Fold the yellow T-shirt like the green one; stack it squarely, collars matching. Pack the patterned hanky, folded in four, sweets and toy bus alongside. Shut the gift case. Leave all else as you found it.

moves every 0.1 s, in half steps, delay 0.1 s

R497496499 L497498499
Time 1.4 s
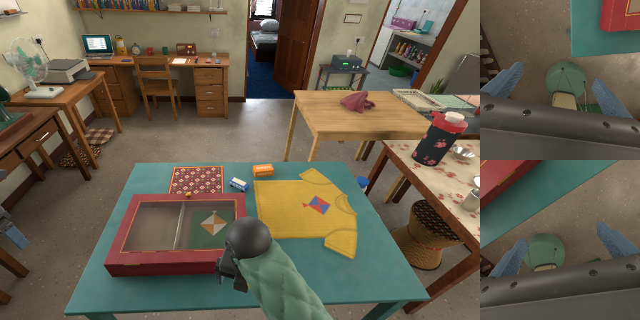C539 R511654310500600500597500474110e569617199 L362631327500600500596500474110e241594298

R506478513502498499500 L508484506502498499500
R518448536504496499500 L527462518504494499500
R528426552504496499500 L540446527506492500500
R531424555504496499500 L543444530506492500500
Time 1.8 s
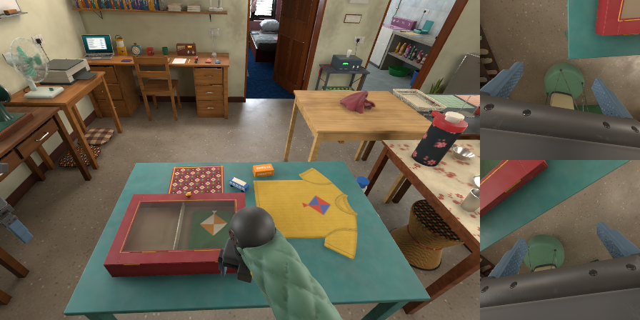C539 R514645317501600501597500476110e567614203 L367625330500600502597500477110e246590300

R531422555506496498500e479468547 L543442530508492498500e554464518
R528422554506494498500e478466547 L543442528508492498500e554464516
R528420554506494498500e476468550 L542442526508492499500e556466517
R529422556506496498500e475472552 L541442529506492500500e559468519
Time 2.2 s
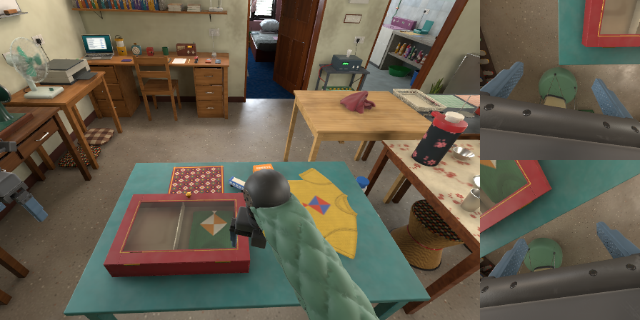C539 R520632327501600504598500479110e564609209 L375615336500600506598501482110e253584302

R529422558506496498500e471470554 L542442531506492498500e558470517
R529422556508496498500e469470554 L542444531508492498500e557470515
R528422554508496498500e467470555 L541444529508492499500e559472512
R528418554506494498500e464468558 L543440528508492499500e563470513
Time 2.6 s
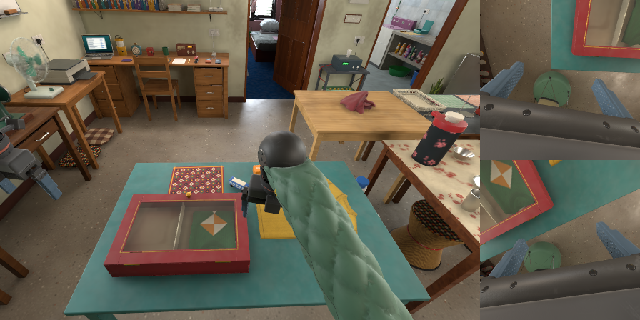C539 R527614341501600509598500483110e558601220 L386602344500599511599501489110e266575305

R528422554506494498500e461468561 L543442528506492498500e563472511
R527422556506496498500e457466560 L541444529506492498500
R527424556506496498500 L539444529508492499500
R527420556506496498500 L541442529508492499500
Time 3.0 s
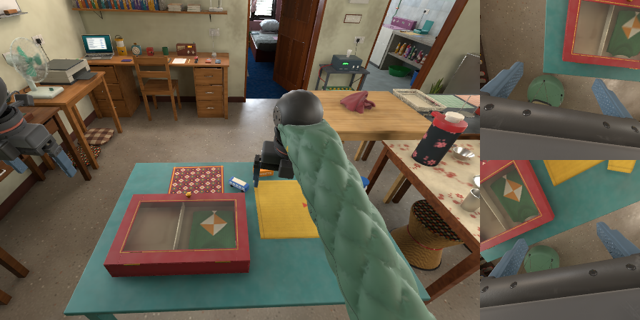C539 R533601351501599512599501486110e552595227 L394592350500599515600501494110e275569305

R529422556506494498500 L543442528508492498500
R529422556506494498500 L543442528508494498500
R524434547506496498500 L535450524506494500500
R512452532505498496500e453498564 L525462519504494501500e554484503
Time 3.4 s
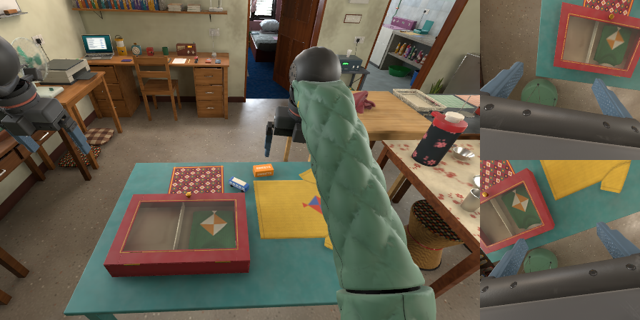C539 R539585363501599515599501490110e541587239 L403580356500598520600501499110e287563306

R506476511e475530552 L518470515504496499500e541490503
R501492502502500499500e487532538 L516470511504496499500e539492504
L516476510504498499500
L508486504
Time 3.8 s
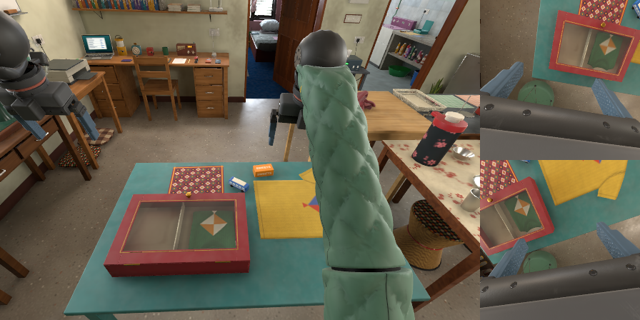C539 R541581366501599517600501490110e537589246 L408574360499598522600501502110e295559305

hold
hold
hold
hold
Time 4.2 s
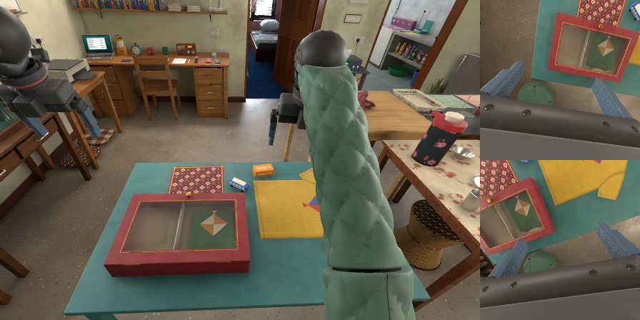C539 R541581366501599517600500490110e537589246 L408573360499597522600500502110e296559305

hold
R496496495 L497496497
hold
hold
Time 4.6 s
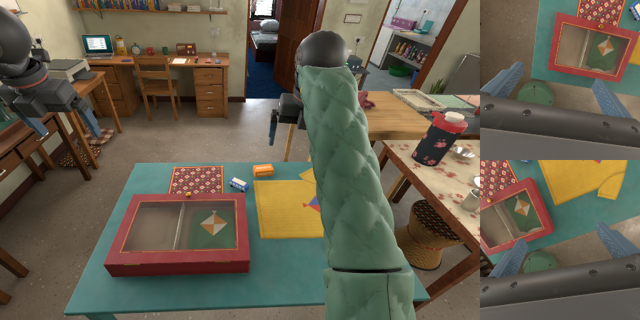C539 R541581366501599517600500490110e537589246 L408573360499597522600500502110e296559305

R495494497 L497496497
hold
L496498495500498500500
L487498479497488499500
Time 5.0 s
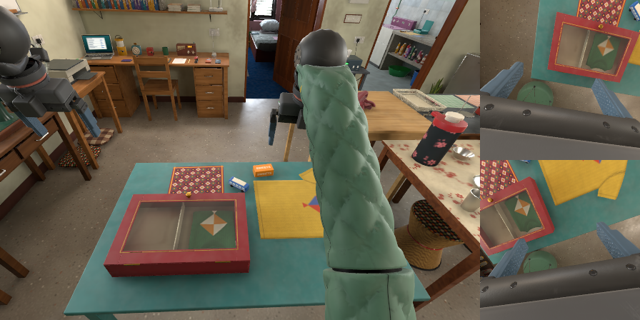C539 R541581366501599517600500490110e537589246 L408573360499597522600500503110e296559305

L475496456495474497500
L466496442494466496500e477494488
L462496437494464496500e475492487
L462496437492462494500e475494487
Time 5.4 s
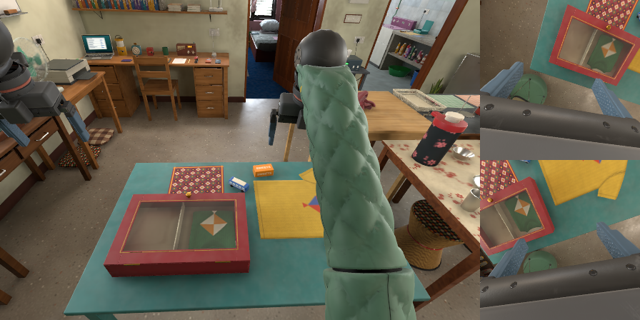C539 R541581366501599517600500490110e537589246 L404573351497598519598499521110e291557302

L467498439492462494500e477496488
L467498439492462496500e477496487
L467498439492464496500e475496487
L467496437492464496500e474496485
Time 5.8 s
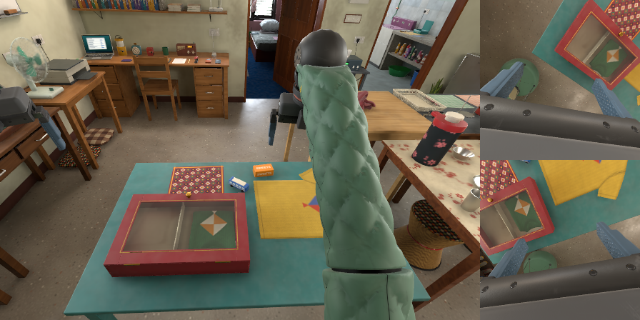C539 R541581366501599517600500490110e537589246 L397573337496599513587497549110e282554296

L465496438492464494500e472496486
L465496438492464494500e472496484
L466496440492464496500e472496484
L467498439492464496500e473496482
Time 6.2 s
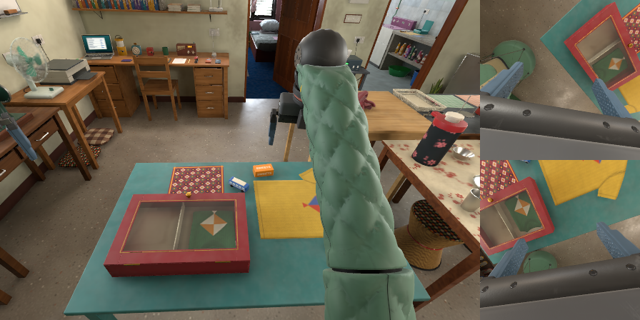C539 R541581366501599517600500490110e537589246 L391573326497600508573497568110e275552292

L467498439492464496500e470496480
L467498439492464494500e470496478
L467496439492464496500
L476496457495474497500
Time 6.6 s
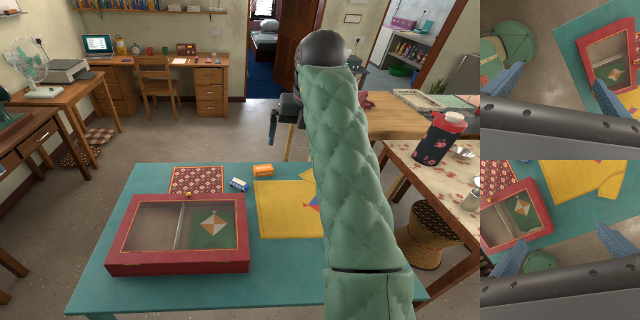C539 R541581366501599517600500490110e537589246 L385573314499600502553499585110e268550285

hold
hold
hold
hold
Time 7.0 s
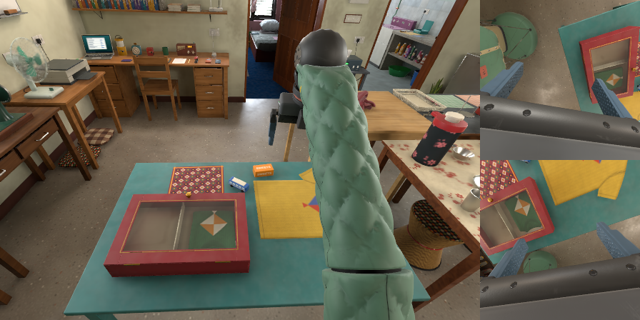C539 R541581366501599517600500490110e537589246 L383573310499600500546500589110e264550283

hold
L494496496
L494496496
L495496497
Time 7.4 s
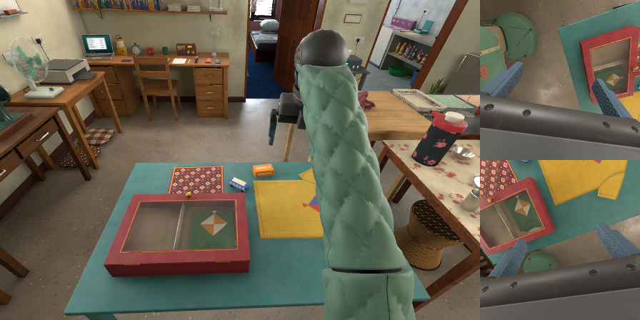C539 R541581366501599517600500490110e537589246 L383573310499600500546500589110e264550282

hold
hold
L497498497
B500501499
B501505496
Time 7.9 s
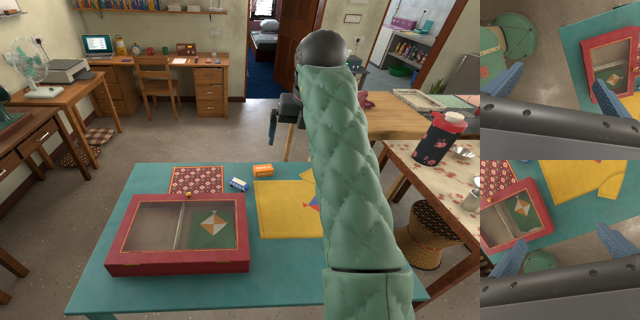C539 R541581366501599517600500490110e537589246 L383573310499600500546500589110e264550282

B501513491
B502521485
L492498501499500498500 B503529479
B504535474
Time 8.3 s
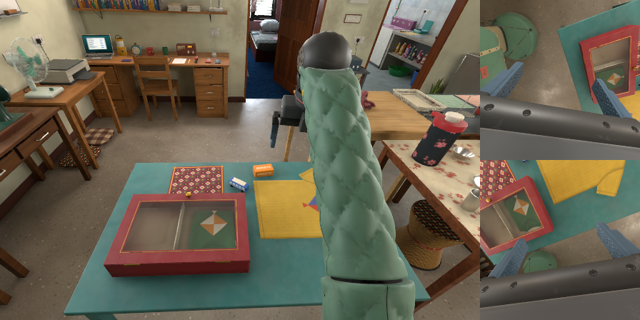C539 R541581363502599517599501487110e534589244 L382573312499600500549500587110e262550287

B505543469
B506549464
B507555460
B508560457
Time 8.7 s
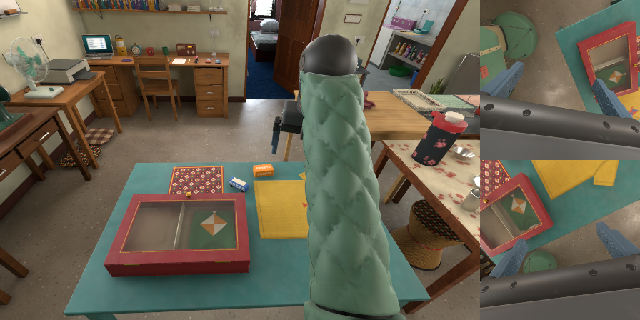C539 R542581353503599517598500478110e524589237 L378573318500600500557500582110e257550303

B509563454
B509567451
B509569450
L499498496 B510572448
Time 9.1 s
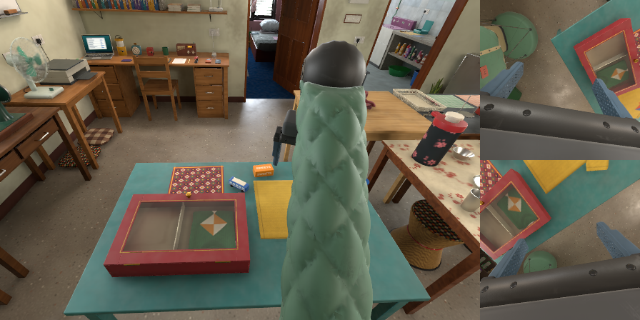C539 R541581339506599516593500463110e504589225 L374573328500600500569500573110e251550335

B510573447
B510571449
B510571448
B510569449
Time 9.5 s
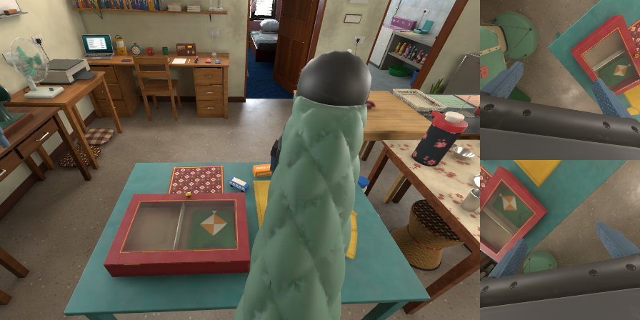C539 R537581324508599515586500449110e484589217 L371573340500600500579500561110e251550365

B508565453
B508563454
B508559457
B507554461
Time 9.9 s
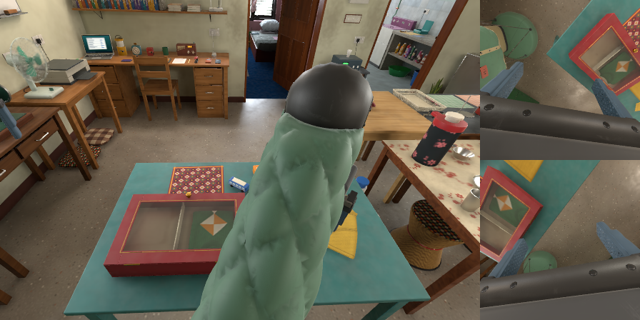C539 R532580312510599514579500438110e465589213 L369573350500600500587500550110e254550390

B506546466
B505540470
B504534475
B503527481
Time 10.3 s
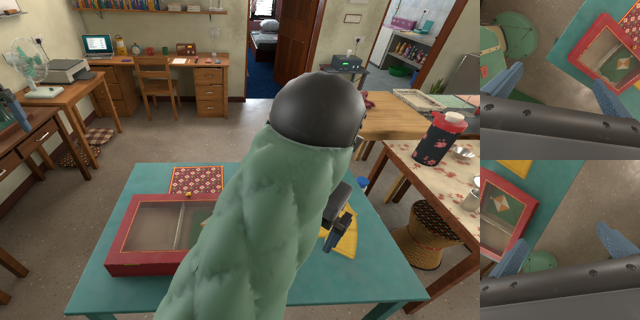C539 R529581305511599513573500432110e453589212 L370573357500600500591500542110e258550407

B502519487
B501511492
B501504497
B502503499
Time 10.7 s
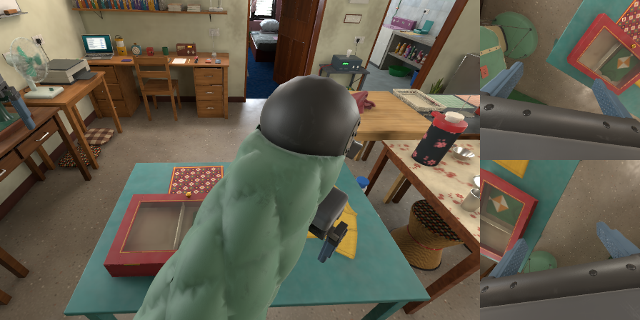C539 R527580303512599512571500430110e449589212 L369573359500600500592500540110e260550412

B503505500
B506509500
B508513500
B510517500
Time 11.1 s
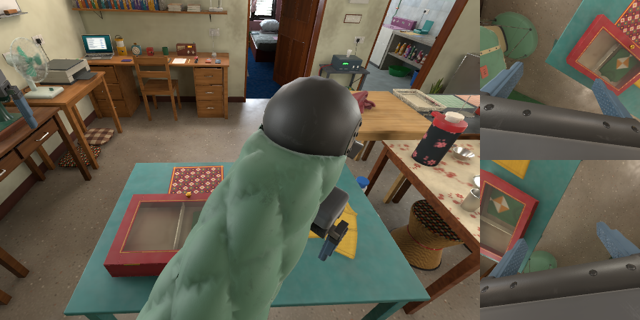C539 R527581306512599513571501430110e449589216 L370573362500600500592500540110e259550417

B512519500
B515522500
B517526500
B519530500
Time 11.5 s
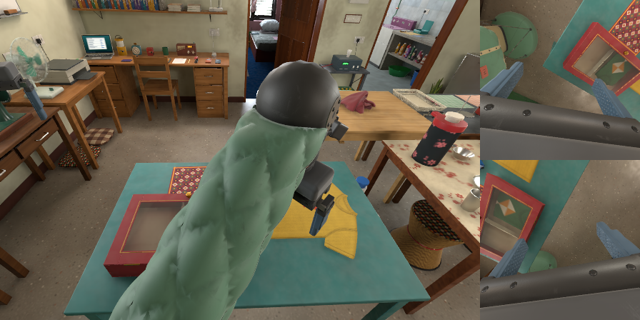C539 R527581317512599513571501430110e448589227 L369573373500600500592500540110e259550427

B520532500
B522535501
B524538501
B526540500
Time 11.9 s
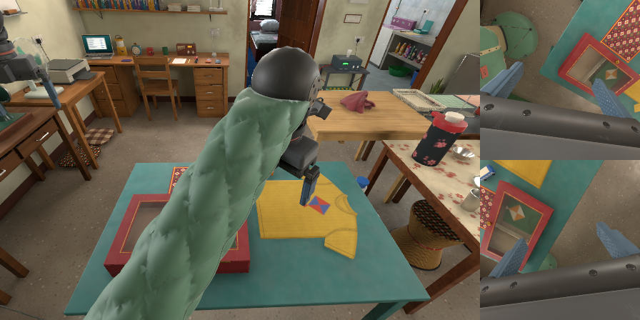C539 R525581333512599512571500430110e448589240 L368573388500600500592500540110e258550440

B527543500
B528545501
B530547501
B532550500
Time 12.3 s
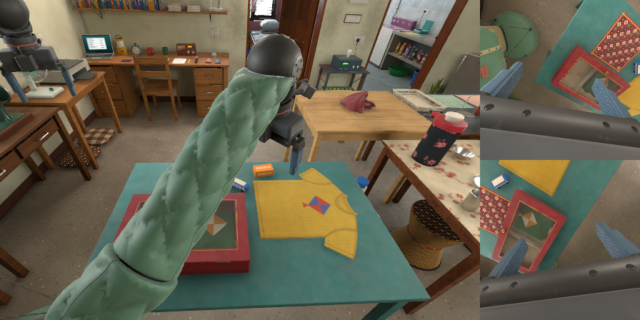C539 R524581357512599513571501430110e446589267 L366573412500600500592500540110e256550466

B532551500
B534554500
B534554500
B535555501
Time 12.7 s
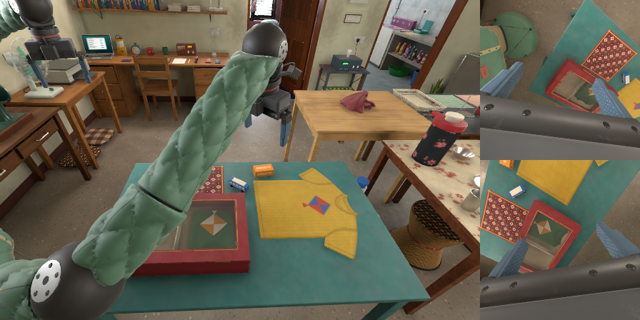C539 R522581383512599512571500430110e444589292 L365573439500600500592500540110e255550492

B536557501
B537558500
B537559500
B537558501
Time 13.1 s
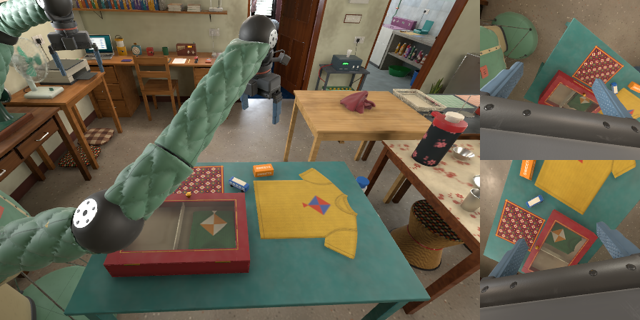C539 R521581408512599513571501430110e443589313 L363573463500600500592500540110e253550513

B536558501
B537559500
B537559500
B537558501
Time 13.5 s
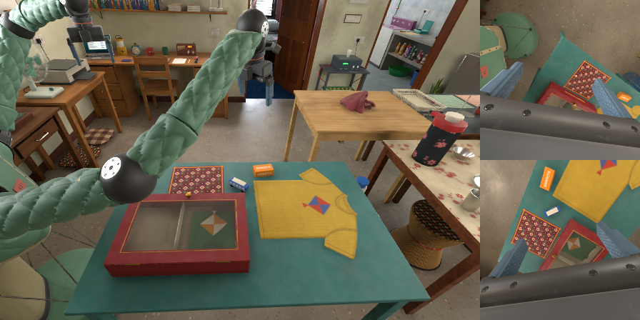C539 R519581440512599513571501430110e441589349 L361573495500600500592500540110e251550549

R497498503 B536557501
B535555500
B536555500
B535554500
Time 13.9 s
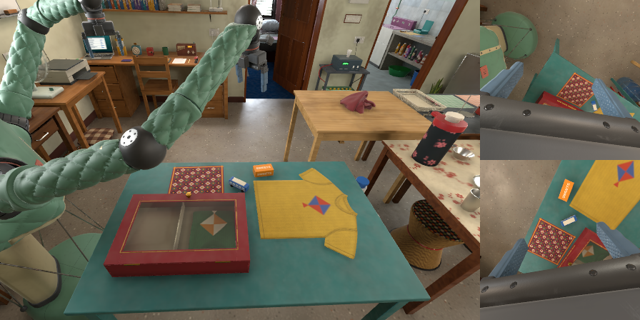C539 R517581468512599513572500430110e439589377 L359573523500600500592500540110e249550576

B532551501
B532551500
B531549500
B529547500
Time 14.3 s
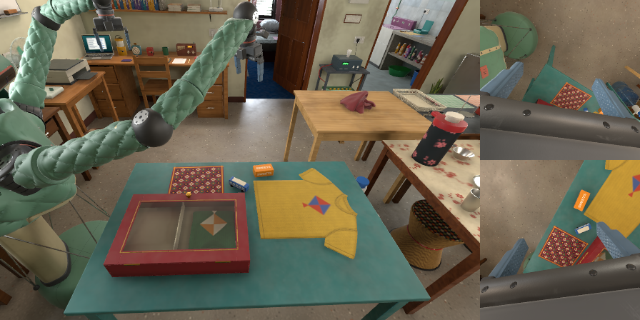C539 R515581493512599513572500430110e438589402 L357573548500600500592500540110e247550601

B528545501
B527541500
B525538500
B523536500
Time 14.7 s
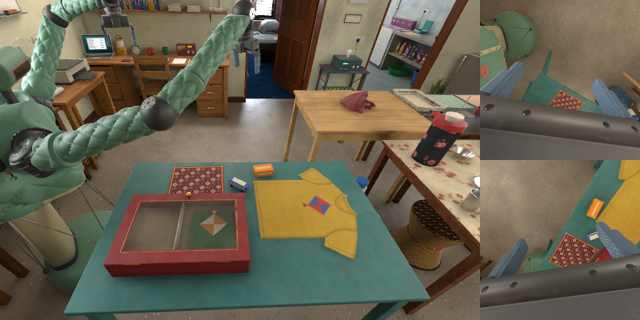C539 R514581512512599512572500430110e437589418 L356573567500600500591500540110e246550617

B520533500
B519530501
B517527501
B515524500
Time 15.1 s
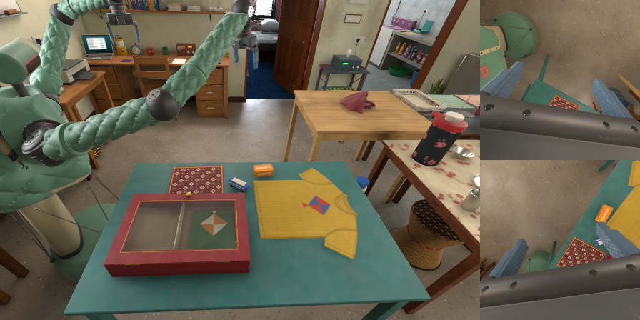C539 R513581528512599512572500430110e435589435 L354573583500600500591500540110e244550634

B513521500
B511517500
B509514500
B507511500
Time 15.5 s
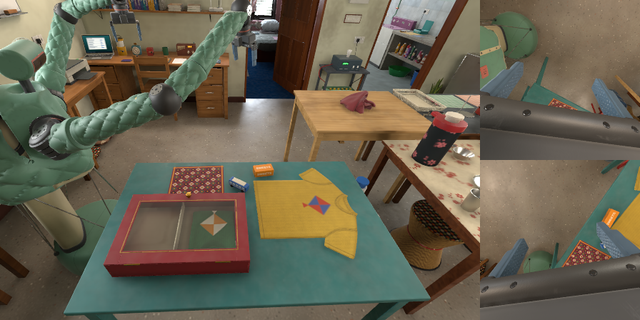C539 R512581538512599512572500430110e435589446 L354573593500600500591500541110e244550644

B504507500
B502503500
hold
hold
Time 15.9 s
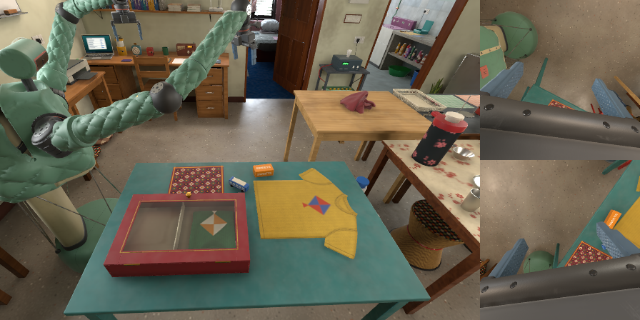C539 R512581541512599512572500430110e434589449 L353573596500600500591500541110e243550648

hold
hold
hold
hold
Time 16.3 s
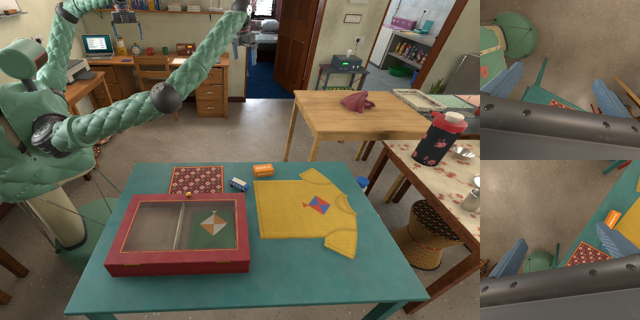C539 R512581541512599513572500430110e434589450 L354573595500600500591500541110e243550648

hold
hold
B501501499
B502503496
B505506492
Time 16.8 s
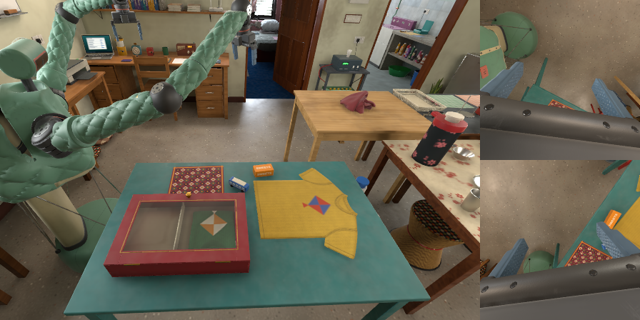C539 R512581541512599513572500430110e434589450 L354573595500600500591500540110e244550648

B507509487
B509511483
R496498501 B511514480
B514517476
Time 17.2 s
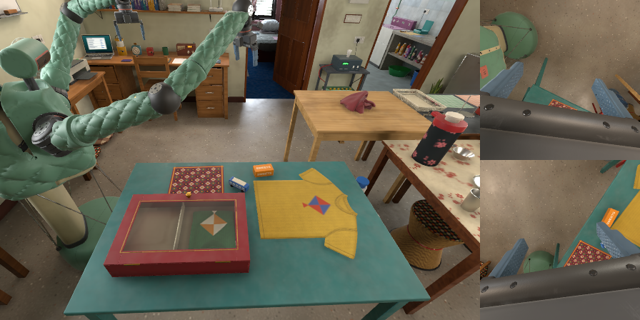C539 R514581536512599512569500427110e433589447 L359573597500600500593500537110e252550655

B517520472
B518521469
B521524464
B523527460
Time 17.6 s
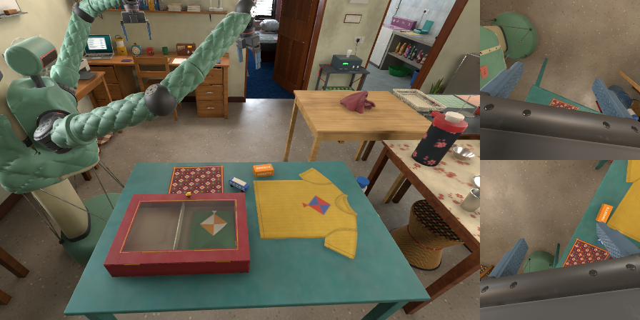C539 R518581525513599511562500422110e429589443 L368573599500600500596500529110e268550667

B524529458
B526531455
B528532453
B530534449
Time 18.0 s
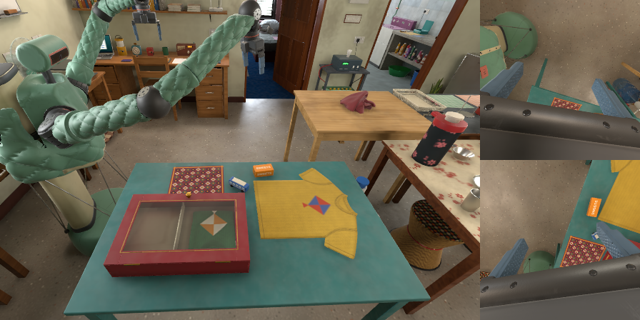C539 R522581510514599510554500416110e425589439 L381573600500600500598500518110e286550677

B532536446
B533537444
B534539442
B535540441
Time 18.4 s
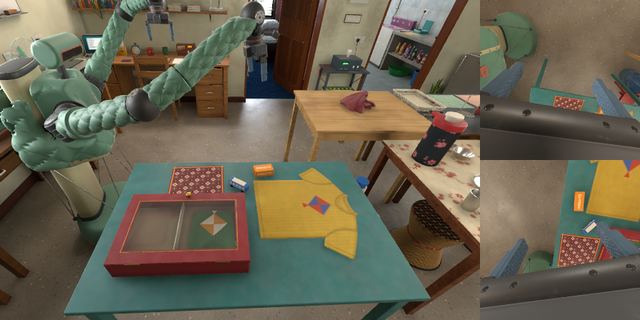C539 R524581489516599507540500408110e418589434 L399573599500600500600500502110e318550690

B537541439
B538542436
B538543435
B539544433
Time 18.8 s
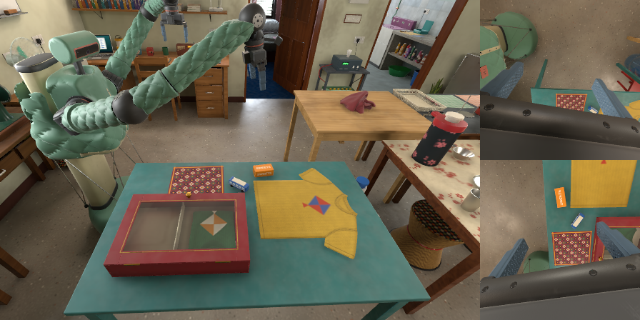C539 R523581461517599504521500402110e406589428 L422573595500600500598500482110e365550701

B541545432
B540544434
B541545432
B541545431
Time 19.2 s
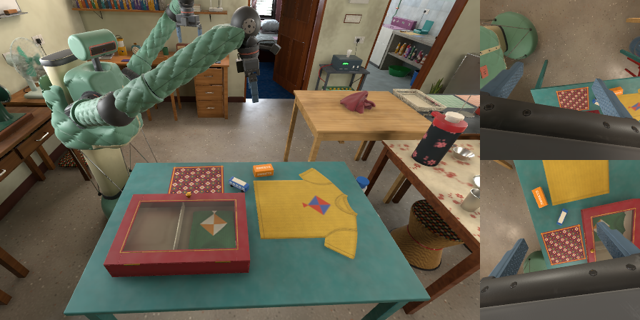C539 R517581439517599501504500400110e398589426 L440573587500600500594500466110e397550702

B540545433
B540545432
B540544433
B539544435
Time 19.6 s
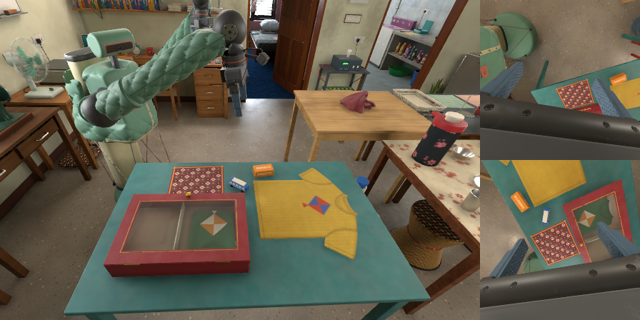C539 R506581414517599498484500401110e386589425 L460573575500600500586500448110e440550695

B538543437
B538542436
B537541438
B535539441
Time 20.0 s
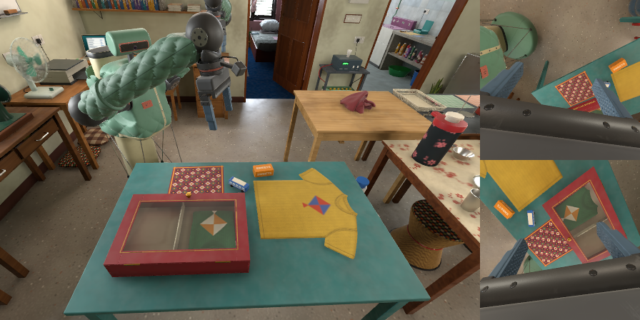C539 R491581393516599495466500406110e375589426 L475573560500600500575500433110e478550682

B533537444
B531536446
B530535448
B528533452
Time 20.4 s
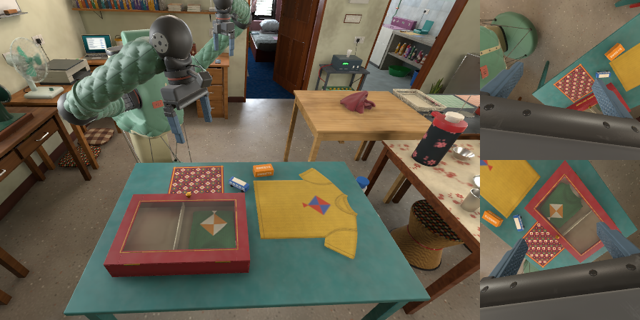C539 R474581377515599492451500413110e366589429 L487573544500600500562500422110e510550664

B527531454
B525529457
B523526461
B522525463
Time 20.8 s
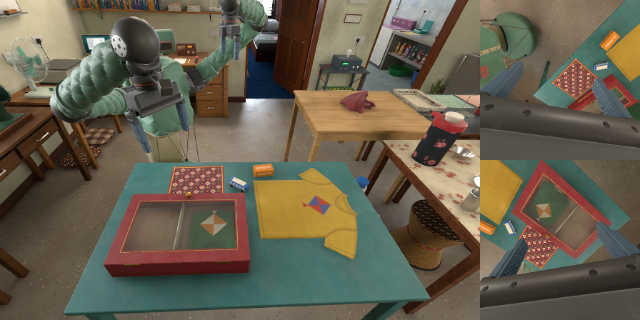C539 R458581365514599490439500421110e357589433 L495573528500600500550500413110e538550642

B519522468
B516520471
B514517475
B512515478
